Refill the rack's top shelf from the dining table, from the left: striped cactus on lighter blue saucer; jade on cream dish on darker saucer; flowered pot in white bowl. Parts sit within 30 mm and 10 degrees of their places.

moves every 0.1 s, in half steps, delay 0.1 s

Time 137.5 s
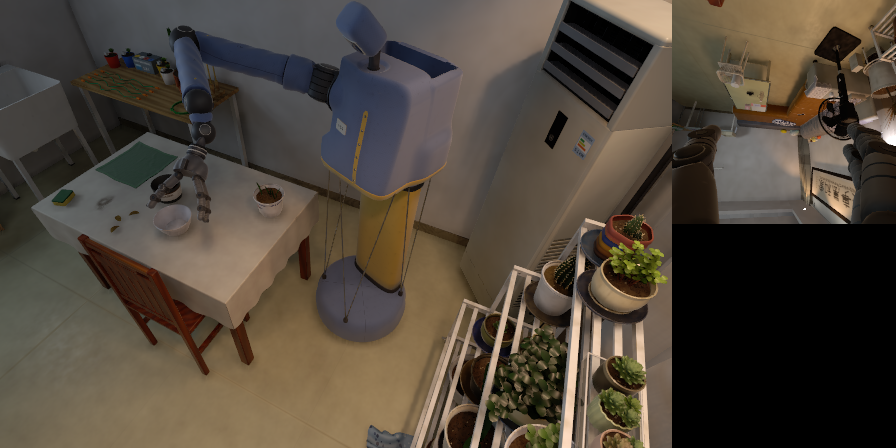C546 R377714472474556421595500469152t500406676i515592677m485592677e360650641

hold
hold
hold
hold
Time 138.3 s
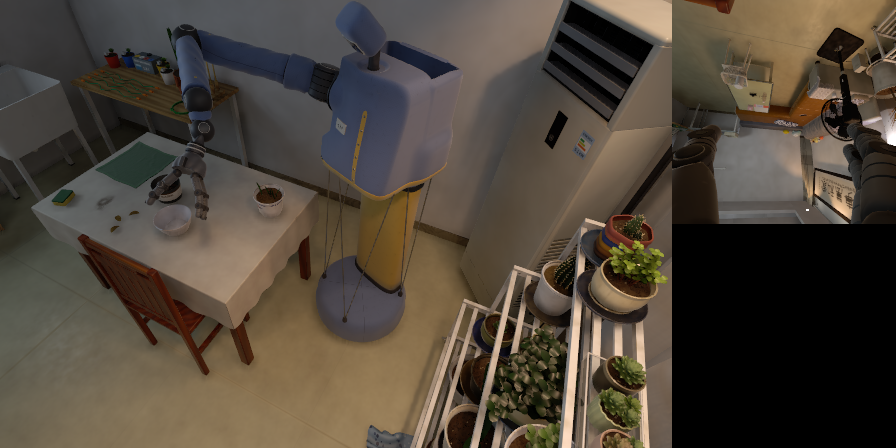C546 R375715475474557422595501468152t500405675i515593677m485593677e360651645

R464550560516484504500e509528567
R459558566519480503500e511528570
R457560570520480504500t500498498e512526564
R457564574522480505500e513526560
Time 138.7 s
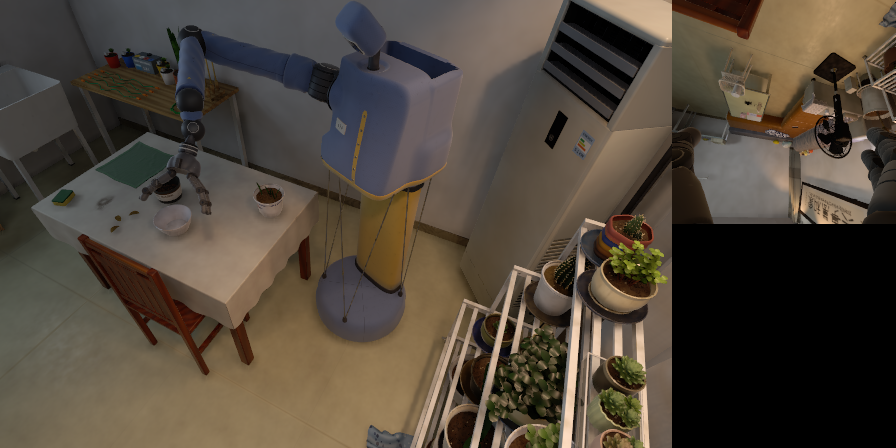C546 R367726487481565426598506480152t500387663i515611664m485610664e362656658

R455562573520480504500e513524551
R456562571520480504500e511522545
R455562573520482504500e511514534
R455562573522482505500
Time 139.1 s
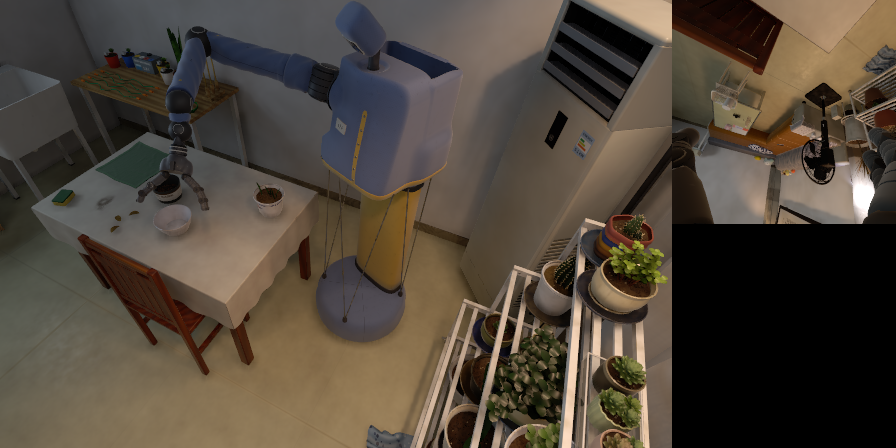C546 R357741504490575434599511497152t500387662i515611664m485611664e365661669

R455562573522480505500
R455564573522480505500
R456564572522482505500
R456562572522482505500e501504503
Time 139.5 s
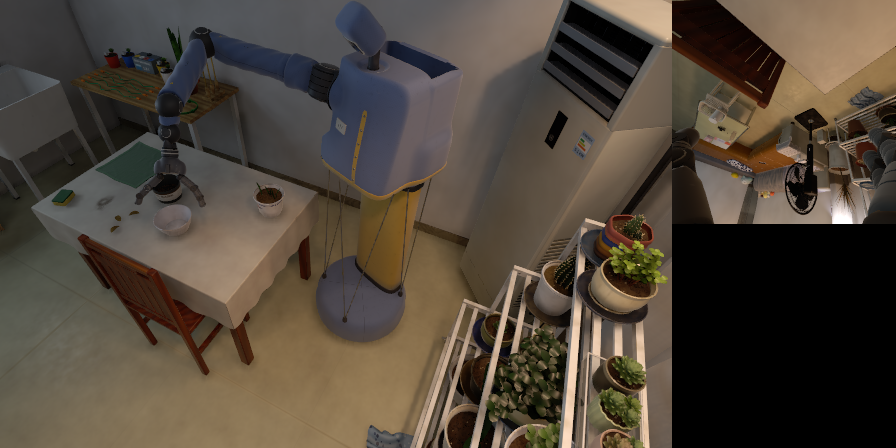C546 R347755520496584445598514514152t500387662i515611664m485611664e367664674

R455564573522482505500
R455562573522480505500
R457562572520480504500e497502494
R456564572522482505500e494500483
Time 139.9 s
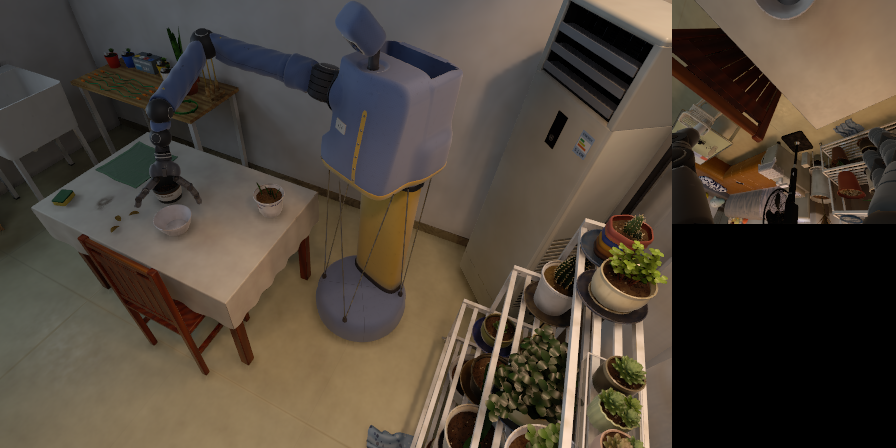C546 R337770537500591458594514531152t500387662i515611664m485611664e367665675

R455564573522482505500e492504482
R456564572522480505500e490506476
R456562572522480505500e490502476
R456564572521482507500e490520481
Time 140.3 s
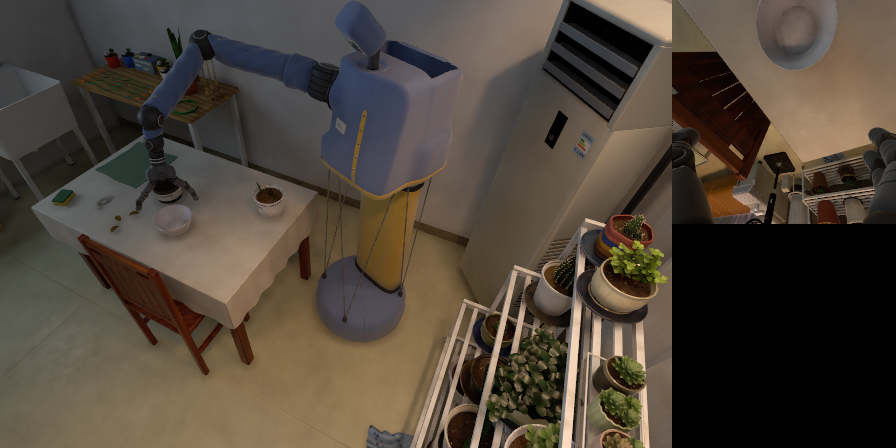C546 R327785553503596472588511547152t500387662i515611664m485611664e366665673

R456562572521482507500e488530480
R461558565526478507500e485520462
R467554555526476507500e482512449
R469554547521482507500e486534467
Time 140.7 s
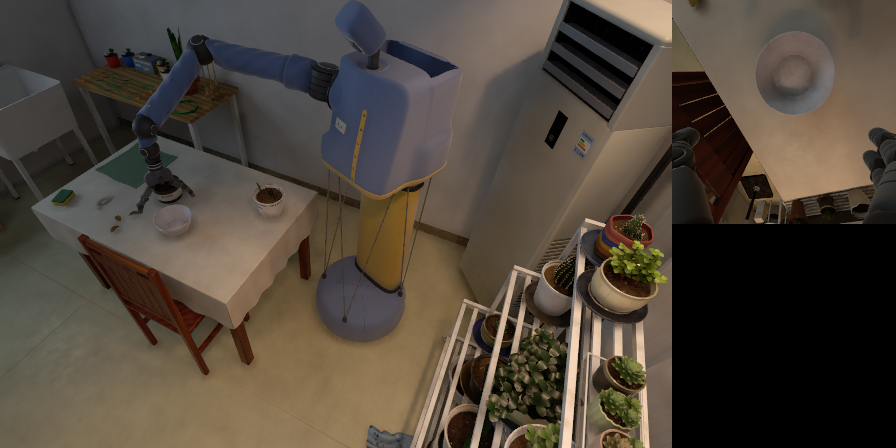C546 R317799569503599488579505561152t500387662i515611664m485611664e363669668

R472560546515488506500
R478570543
R484570532503498502500
R489556519
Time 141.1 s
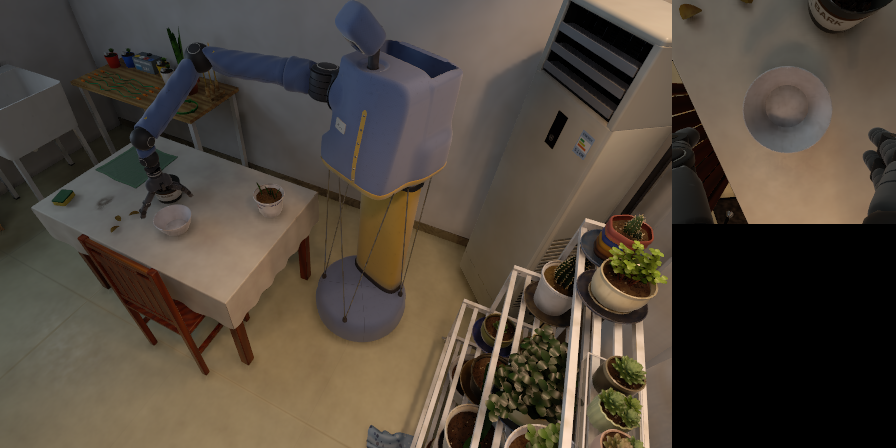C546 R310813579501600499572500569152t500387662i515611664m485611664e362675663

R497540505
R503518499
hold
hold
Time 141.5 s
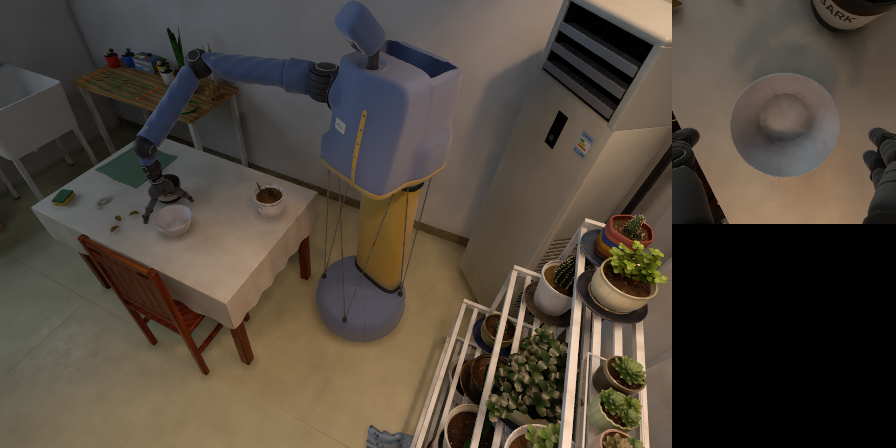C546 R309823582501600500572500570152t500387662i515611664m485611664e361680661

hold
hold
R500496500
R499496502
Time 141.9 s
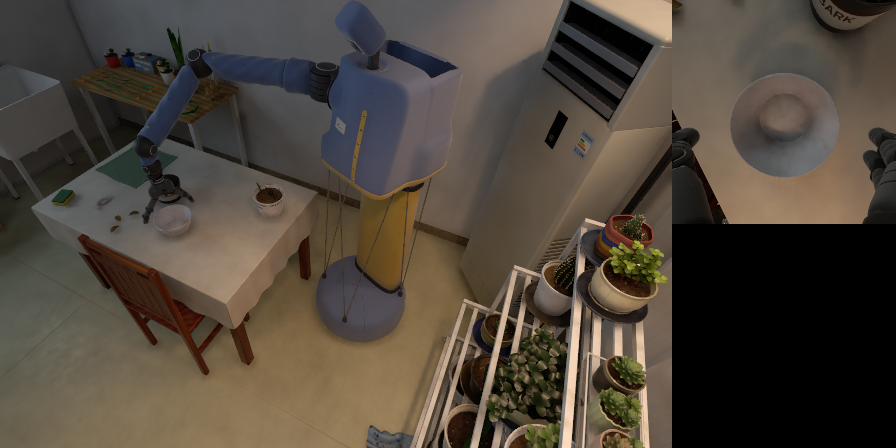C546 R309823582500600500572500569152t500387662i515611664m485611664e361680662

hold
hold
hold
R504510500
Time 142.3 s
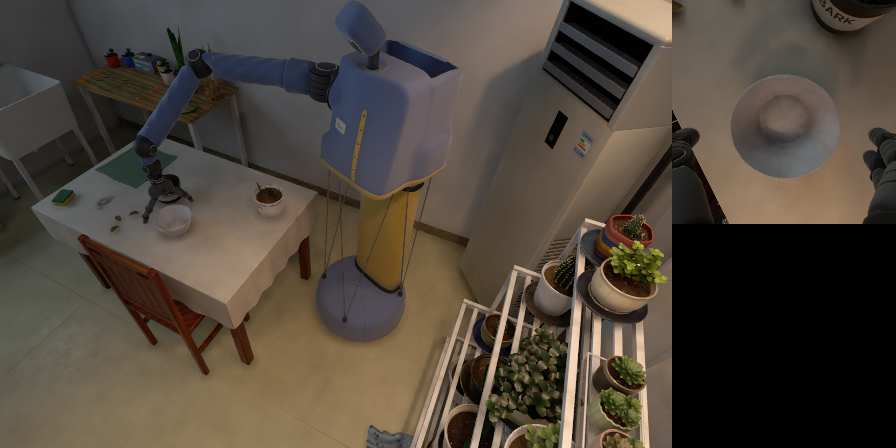C546 R308823582500600500572500569152t500387662i515611664m485611664e361680662

R504524500
R504534500
R504538500
R505532498
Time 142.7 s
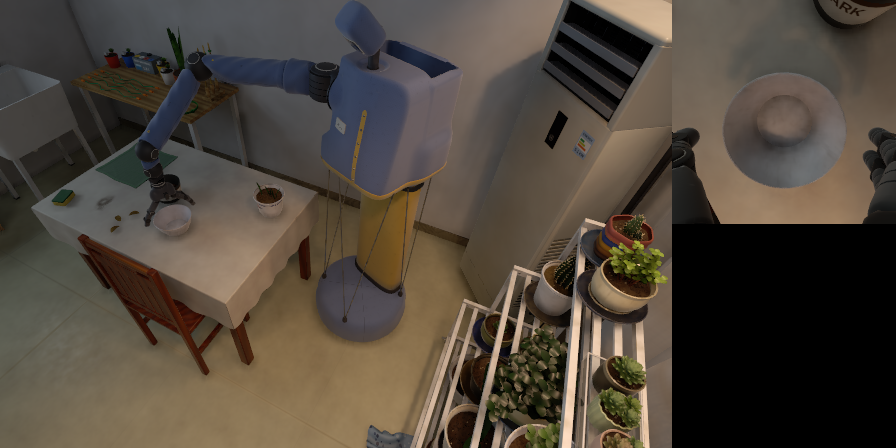C546 R309829582500600500572500569152t500387662i515611664m485611664e360682660

R505522498
R504510500
hold
hold
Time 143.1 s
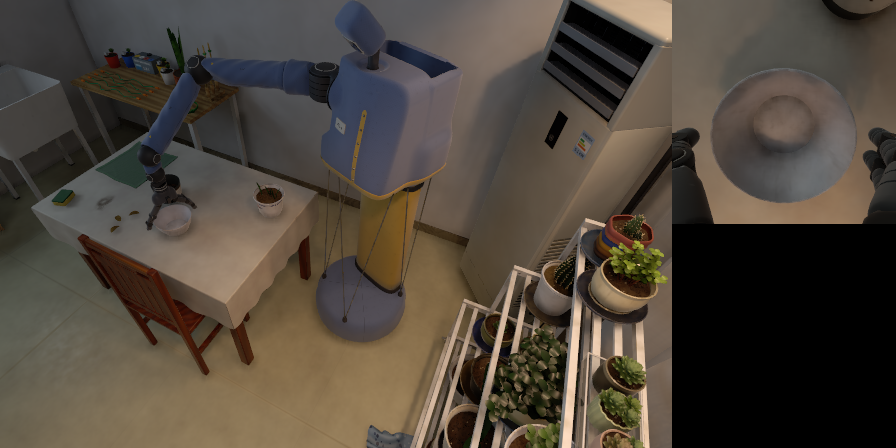C546 R309834582500600500572500569152t500387662i515611664m485611664e360685659

hold
Rt500504503i500496503m500496503
Rt500512509i500488509m500488509
R503496499
Rt500511508i500489508m500489508
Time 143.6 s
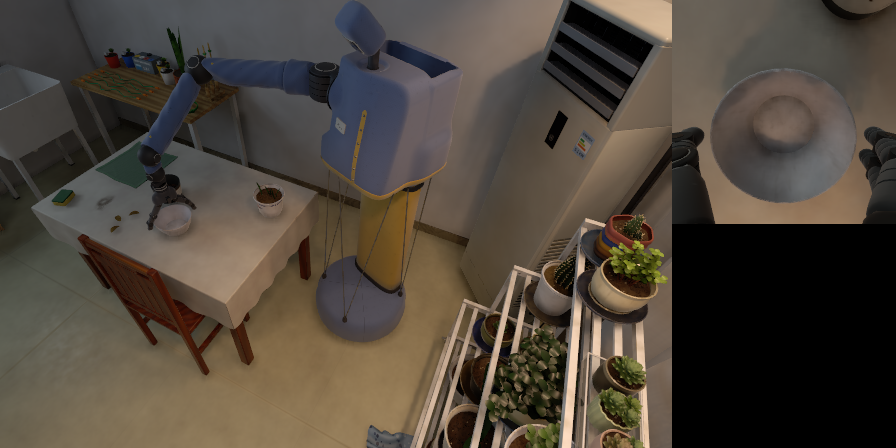C546 R309834582500600500572500569152t500393667i515606668m485605668e360685659

Rt500511507i500489507m500489507
Rt500510506i500489506m500489506
Rt500508503i500489504m500489504
Rt500501500i500499500m500498501
